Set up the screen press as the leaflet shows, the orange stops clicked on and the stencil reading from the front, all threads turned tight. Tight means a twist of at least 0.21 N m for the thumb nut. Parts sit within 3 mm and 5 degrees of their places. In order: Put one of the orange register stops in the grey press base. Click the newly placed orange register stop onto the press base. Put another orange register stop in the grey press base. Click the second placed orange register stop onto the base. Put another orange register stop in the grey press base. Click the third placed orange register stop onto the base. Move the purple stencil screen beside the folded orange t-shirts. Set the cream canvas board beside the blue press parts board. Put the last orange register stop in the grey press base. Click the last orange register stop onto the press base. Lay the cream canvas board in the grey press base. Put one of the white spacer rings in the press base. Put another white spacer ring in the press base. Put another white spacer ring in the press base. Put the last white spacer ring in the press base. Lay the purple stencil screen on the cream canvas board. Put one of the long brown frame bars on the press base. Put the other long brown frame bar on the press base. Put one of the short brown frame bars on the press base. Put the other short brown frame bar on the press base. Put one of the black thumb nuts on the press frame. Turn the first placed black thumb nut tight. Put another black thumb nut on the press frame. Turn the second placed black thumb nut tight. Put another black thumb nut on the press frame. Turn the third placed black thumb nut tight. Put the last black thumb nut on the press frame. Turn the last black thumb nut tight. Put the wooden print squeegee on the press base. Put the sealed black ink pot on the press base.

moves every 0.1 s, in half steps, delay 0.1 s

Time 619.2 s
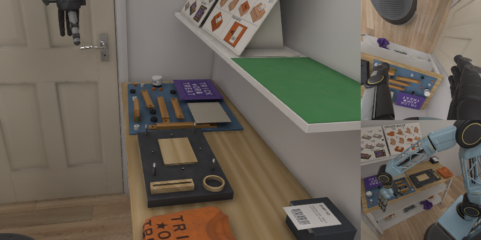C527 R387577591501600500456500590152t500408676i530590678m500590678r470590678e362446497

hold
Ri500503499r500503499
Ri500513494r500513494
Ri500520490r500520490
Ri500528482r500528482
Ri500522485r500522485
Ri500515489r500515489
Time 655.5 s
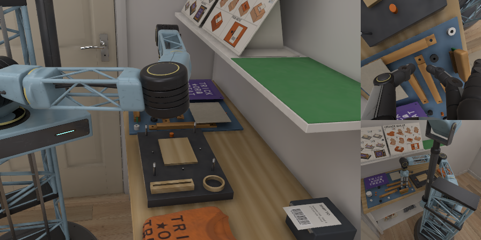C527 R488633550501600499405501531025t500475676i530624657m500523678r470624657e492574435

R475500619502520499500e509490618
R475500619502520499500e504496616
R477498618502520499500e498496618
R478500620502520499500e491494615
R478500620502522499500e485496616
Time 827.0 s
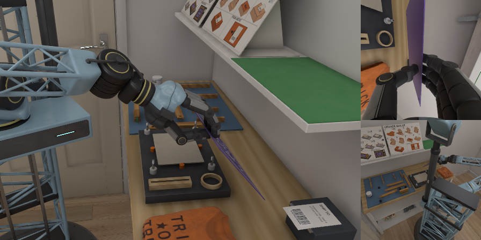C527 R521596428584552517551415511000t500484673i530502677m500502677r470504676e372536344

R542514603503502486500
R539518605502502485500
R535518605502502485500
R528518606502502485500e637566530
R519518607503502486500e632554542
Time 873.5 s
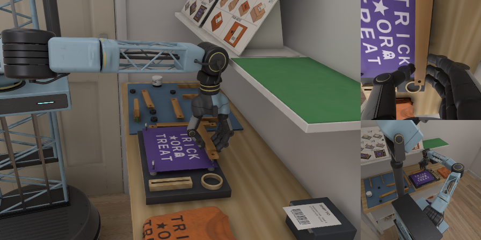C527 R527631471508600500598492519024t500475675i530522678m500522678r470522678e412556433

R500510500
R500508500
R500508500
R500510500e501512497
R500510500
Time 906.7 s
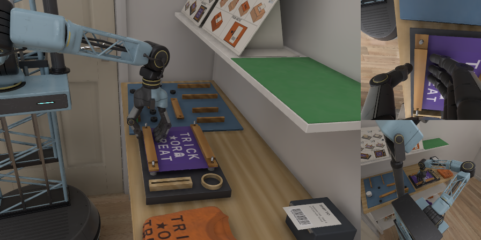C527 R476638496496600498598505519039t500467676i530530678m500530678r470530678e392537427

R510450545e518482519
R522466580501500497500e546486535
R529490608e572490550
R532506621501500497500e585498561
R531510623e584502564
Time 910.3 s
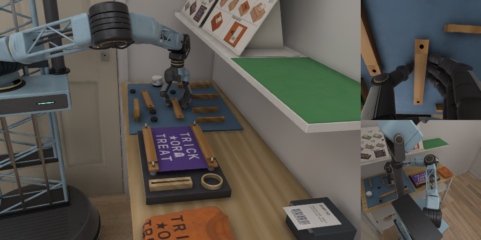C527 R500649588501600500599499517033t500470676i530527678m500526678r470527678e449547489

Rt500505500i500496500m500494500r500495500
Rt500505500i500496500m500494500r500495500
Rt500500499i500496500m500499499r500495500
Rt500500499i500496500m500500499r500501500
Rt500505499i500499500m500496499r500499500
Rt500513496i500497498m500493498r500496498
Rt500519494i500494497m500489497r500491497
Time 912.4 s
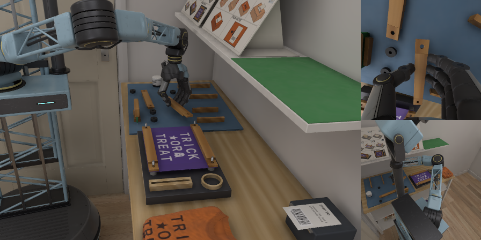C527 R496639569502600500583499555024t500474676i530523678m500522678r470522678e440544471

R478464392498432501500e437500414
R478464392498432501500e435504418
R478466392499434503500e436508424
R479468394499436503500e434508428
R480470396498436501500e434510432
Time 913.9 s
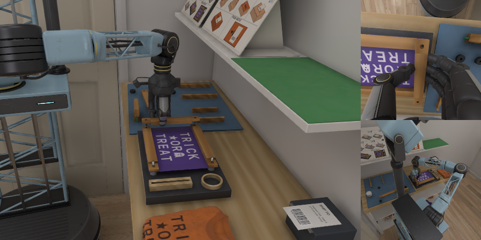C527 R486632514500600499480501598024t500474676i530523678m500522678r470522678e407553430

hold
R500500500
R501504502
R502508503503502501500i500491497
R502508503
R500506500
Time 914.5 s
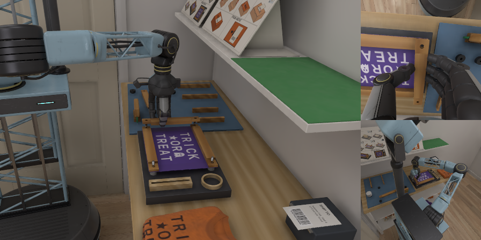C527 R486633514500600500480500598024t500474676i530523678m500522678r470522678e408553430

R498506501
R498508501
R500510500e503512498
R500514500
R500500500
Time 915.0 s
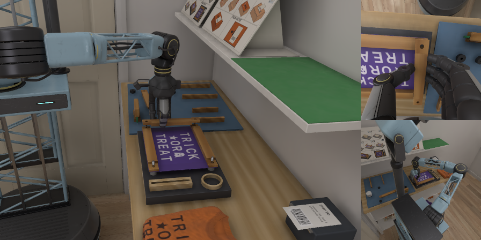C527 R487634515500600500480500598024t500474676i530522678m500522678r470522678e408554430

hold
hold
hold
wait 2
R497498499
R496496498498500501500
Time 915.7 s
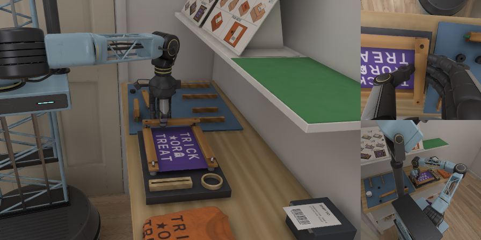C527 R487634515500600501480499598024t500474675i530522678m500522679r470522678e408554430

R496496498
R498500501t500516495r500490496
R500506500
R500508500
R500510500
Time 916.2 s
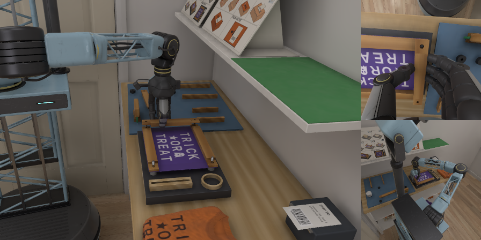C527 R486635514499600500480500598024t500474676i530522678m500522679r470521678e408554430

R498510501
R499512498
R499510498
R500510500
R500510500
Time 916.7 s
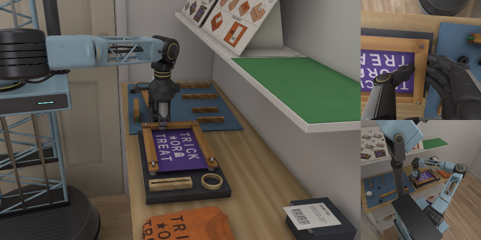C527 R486638514499600500480500598024t500474676i530522678m500522678r470521678e408555430

R500512500
R500500500
hold
hold
hold
R500500500
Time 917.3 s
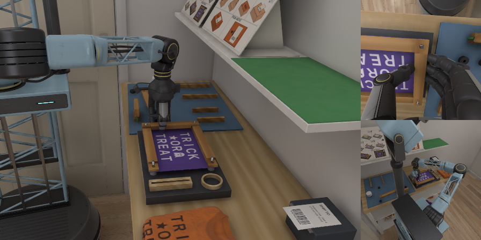C527 R486638514499600500480500598024t500474676i530522677m500521678r470521677e408554430

hold
hold
R503502501
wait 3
R499500498
hold
R497498499
hold
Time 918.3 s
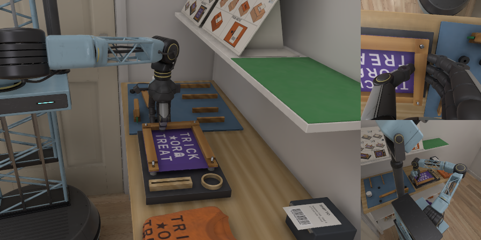C527 R486638514500600500480500598024t500474676i530522678m500522678r470521677e408554430

R498500501
R499500503
hold
R501500502
hold
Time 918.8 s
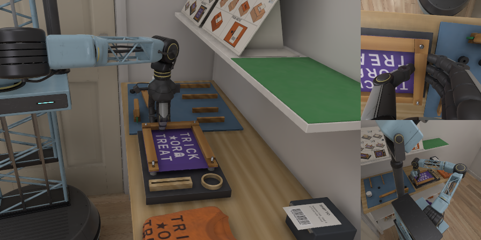C527 R486638515499600500480500598024t500474676i530522678m500521678r470521677e408554430

R502500499
R502498499
hold
R500500500
hold
R499502498
R499506498
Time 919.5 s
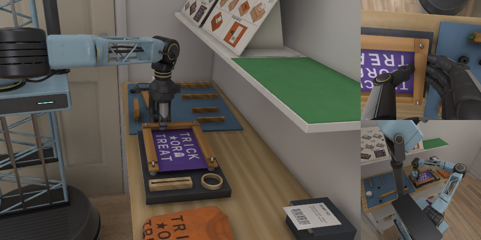C527 R486638514499600500480500598024t500474676i530522678m500522678r470521677e408554430

R500506500
R498504501
R498502501503500501500
hold
R499500498500500500500
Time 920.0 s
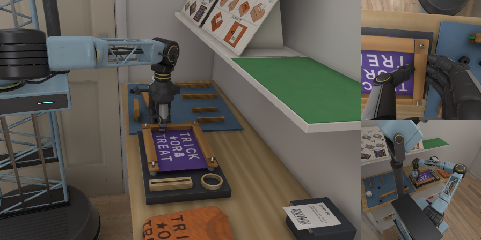C527 R486639514499600501480499598024t500474676i530522678m500522678r470521677e408555430

R500500500
Rt500509497i500495498m500494498r500495498
Rt500501500i500499500m500499500r500499500
R500500500t500499500i500501500m500501500r500501500
hold
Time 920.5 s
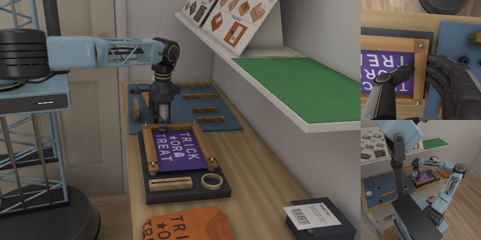C527 R486639514499600500480499598026t500473676i530523678m500522679r470522678e408555430

Rt500499500i500501500m500501500r500501500
R500500500i500501500m500501500r500501500
Rt500495500i500505500m500505500r500504500
Rt500494500i500506500m500508500r500506500
Rt500493499m500506499
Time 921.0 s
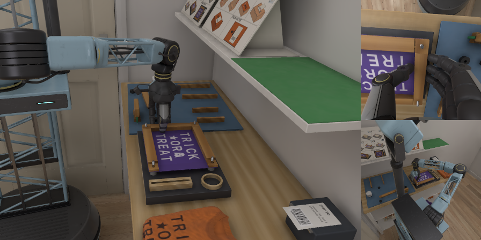C527 R486639514499600500480499598032t500470676i530526678m500526679r470525678e408555430

R500500500r500504500
R500494500i500502500r500503500
R500480500t500501500m500501500e497496499
R499464510500504500500e501486506
R493450532500514500500e507470516
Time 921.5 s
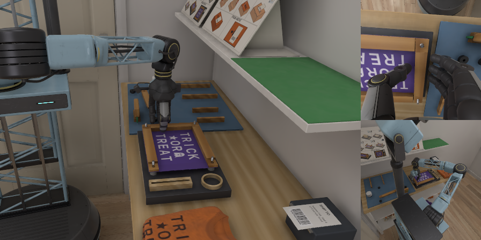C527 R486636515499600500481499598042t500465675i530531678m500530678r470531678e408554430

R486454562500526500500e520460530
R477476595498540501500e538460545
R473496616498550501500e554464559
R472506621498554501500e558468566
R469510621500556500500e558470570
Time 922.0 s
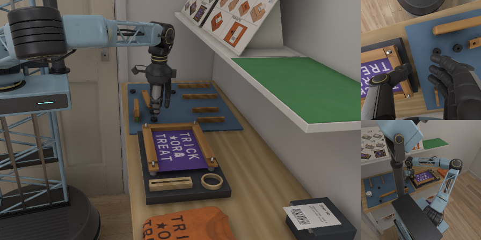C527 R481630537499600500514500599041t500467675i530531678m500531678r470531678e416545440

R469514623500556500500e560474578
R471514627500556500500e560474585
R471512627500556500500e557474592
R470512625502556499500e555476600
R470512625502558499500e551478602
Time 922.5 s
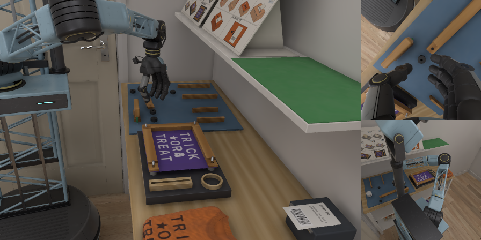C527 R473633570500600499562501578041t500467675i530531678m500531678r470531678e432537463

R470512625502556499500e548482609
R471512620500554500500e542484605
R474512609500550500500e534488601
R477510590502542499500e526494582
R483510569502532499500e518498561
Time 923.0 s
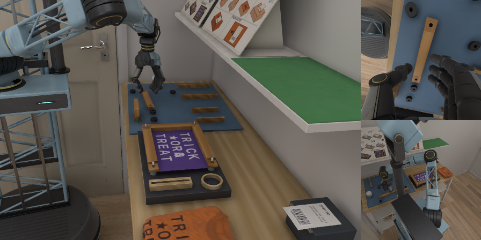C527 R465637602500600498592500539041t500467675i530531678m500531678r470531678e444532492

R489510544502520499500
R494512525502510499500
R496510509502504499500
R499506503
R500502500
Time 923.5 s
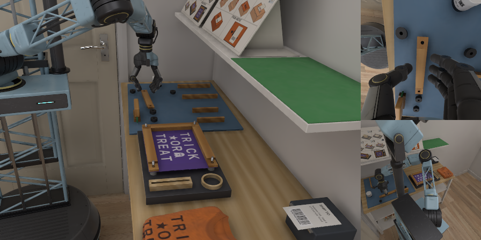C527 R463640611501600499596499526041t500467675i530531678m500531678r470531678e447531503

hold
R499500498
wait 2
R501506497
R503516493
R504528491e507518496
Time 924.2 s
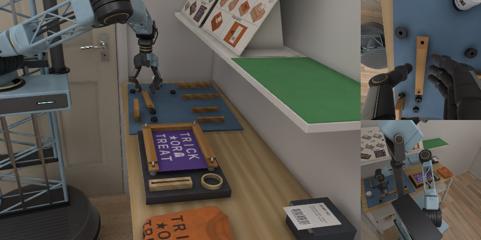C527 R463641610501600499596499527041t500467675i530531678m500531678r470531678e447532503

R503536489e509522495
R500532493e508518498
R499520498
R500510500
R500506500
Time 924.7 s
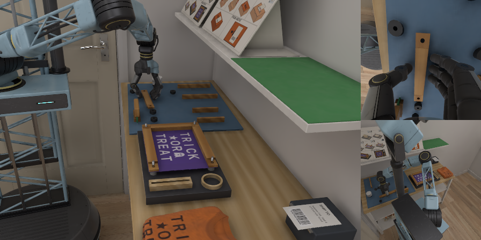C527 R464648609501600499596499527041t500467675i530531678m500531678r470531678e449536503

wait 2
Rt500501500i500499500m500498500r500499500
Rt500504500i500495500m500495500r500495500
hold
Rt500504500i500495500m500495500r500495500
Rt500504500i500495500m500495500r500495500
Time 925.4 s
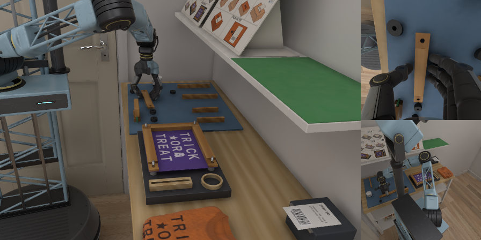C527 R464649609501600499596499527035t500469675i530528678m500527678r470528678e449536503

Rt500504500i500495500m500495500r500495500
Rt500504500i500495500m500495500r500495500
Rt500499500i500495500m500499500r500495500
Rt500503499i500499499m500498499r500499499
Rt500510497i500496498m500495498r500497498
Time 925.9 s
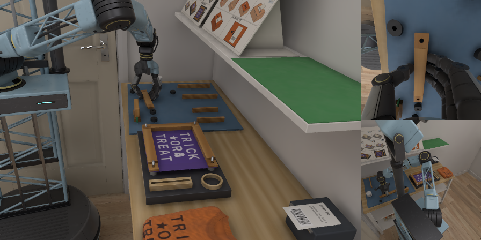C527 R464649609501600499596499527028t500471676i530522678m500522678r470522678e449536503

Rt500517494i500494497m500492497r500494497
Rt500518494i500492498r500493498
Ri500492498m500491498r500492498
Rm500491497
Rt500515495
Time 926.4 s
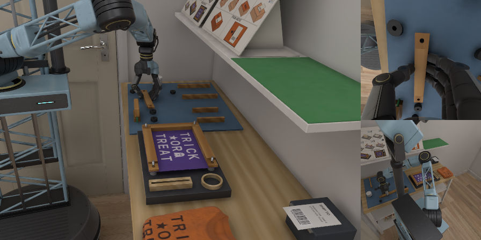C527 R464649609501600499596499527024t500474675i530522678m500522678r470522678e449536503

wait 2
R500486500
R500468500
R502440499e485474490
R501422490498498501500e479468480
R509420457498488501500e468464449
